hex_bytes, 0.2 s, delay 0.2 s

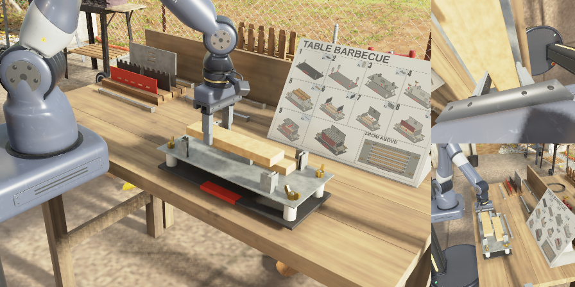R 11 448 937, -1 100 0, -64 0 -77, 54. Base. Camera 582, 1 45 89, 100 -2 0

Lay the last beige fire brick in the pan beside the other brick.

7FD80188780080080099B800800800
